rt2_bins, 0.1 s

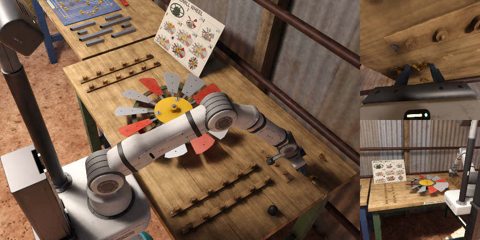R 806 -187 24, 52 -11 -85, 20 98 0, 52. Base. Camera -79 -660 1202, 36 58 -73, 86 -51 2

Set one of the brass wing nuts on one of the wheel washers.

0 128 128 127 128 128 128 134 128 128 128
